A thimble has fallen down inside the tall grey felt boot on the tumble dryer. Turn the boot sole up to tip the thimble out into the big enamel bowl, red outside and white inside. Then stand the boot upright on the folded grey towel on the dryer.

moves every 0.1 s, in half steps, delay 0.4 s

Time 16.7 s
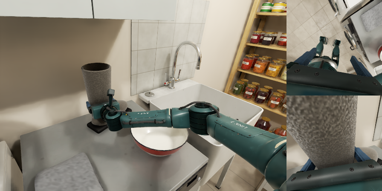C528 R450591408449513585586501551095e549567344 L500536235499600500513500599110e489496161

R554400507531490495500
R560406506535486489500
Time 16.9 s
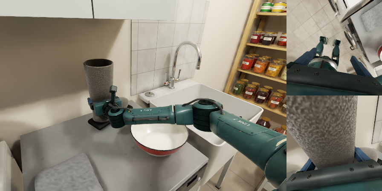C528 R452585409448509585585501552095e551565346 L500536235499600500513500599110e489496161

R565422510540486482500
R567440514541486475500
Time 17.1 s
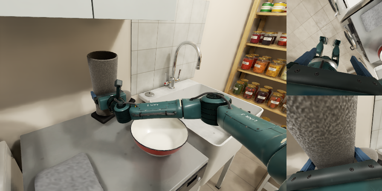C528 R457576409446502584584498554095e557560348 L500536235499600500513500599110e489496161

R572464520538488468500
R577480527536490467500
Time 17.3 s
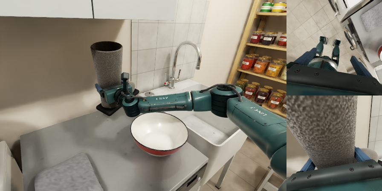C528 R463566410442494581581490557096e564553349 L500536235499600500513500599110e489496161

R584496531534494468500
R588506535531498468500e535454483
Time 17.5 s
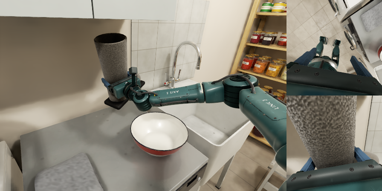C528 R470559411437487577577476559095e571545349 L500536234499600500513500599110e489496161

R594512534528500471500e532462484
R596514531524500478500
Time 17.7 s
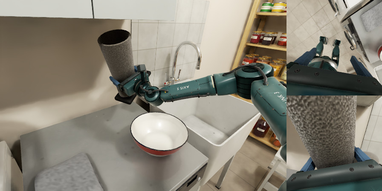C528 R478556413432485572570459558095e578537348 L500536234499600500513500599110e489496161

R598520529521498485500
R596526525520496490500
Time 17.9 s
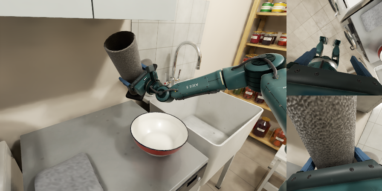C528 R487556417429485568563445554095e582530346 L500536235499600500513500599110e489496161

R593534526519496491500
R590538526519496491500
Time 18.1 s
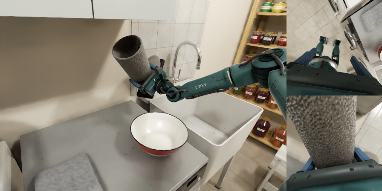C528 R497558420427486567558434549095e585526345 L500536235499600500513500599110e489496161

R586544528520494490500
R579548531522492487500
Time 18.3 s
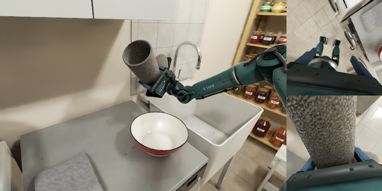C528 R507561423426485565554429545095e587523343 L500536234499600500513500599110e489496161

R562544528525492483500
R542536523526492484500
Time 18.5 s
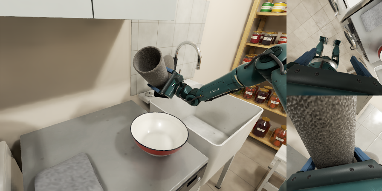C528 R517565426424483563551425542095e587523344 L500536235499600500513500599110e489496161

R524524515521494488500
R511514508514496491500
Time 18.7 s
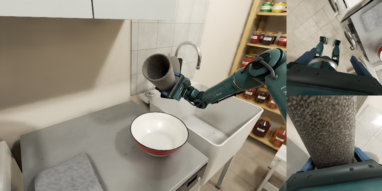C528 R527570429421481559547420538095e585527345 L500536234499600500513500599110e489496161

R504502505509500494500
hold
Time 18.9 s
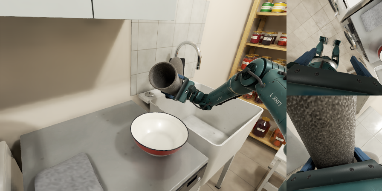C528 R533575432418481555541415532095e582533347 L500536235499600500513500599110e489496161

hold
hold
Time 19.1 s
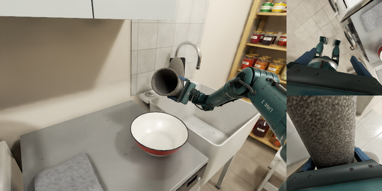C528 R535578434416482551537411528095e580539348 L500536235499600500513500599110e489496161

R501496498506500499500
R500496497507500498500
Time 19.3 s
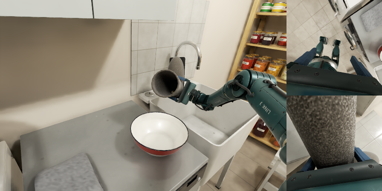C528 R535578434416482551535410526095e579541348 L500536235499600500513500599110e489496161

R497500490514498491500
R495500479524496481500
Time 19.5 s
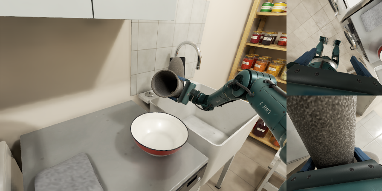C528 R535578434416482551535410526095e579541348 L500536235499600500513500599110e489496161

R494500471534494470500
R493496465543492465500
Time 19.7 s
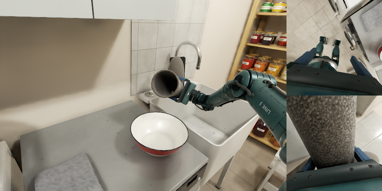C528 R535578434416481551535410525095e579541348 L500536235499600500513500599110e489496161

R490488463548492465500
R486478462549492467500
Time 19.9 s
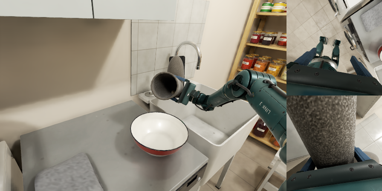C528 R535579433415483549531407521095e579541348 L500536235499600500513500599110e489496161

R478466462551490471500
R474458458552490473500
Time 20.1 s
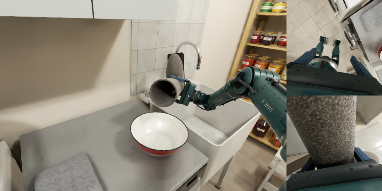C528 R534579430412487545519402509095e580538348 L500536235499600500513500599110e489496161

R467452454553488479500
R461446449552486483500
